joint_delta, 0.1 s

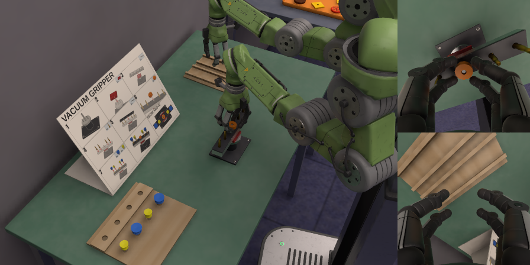R joints 25 6 62 35 134 128 -19, 526 -410 129, 0 0 -100, -61 79 0, 43, tips 18 -30 146, 18 29 146, -18 30 146, -18 -29 146. L joints -43 -20 93 22 38 -116 133, 393 -91 115, 1 0 -100, -63 -78 0, 21, tips 18 18 147, 18 -18 147, -18 -18 146, -18 18 147. Torso joints 783. Base. Camera 227 949 1130, 18 -68 -71, -97 -26 0

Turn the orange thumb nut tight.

R500501499500500500500499t500500500i500500500m500500500r500501500 L499503512476494511620501t500500500i500499500m500500500r500500501 B500500500
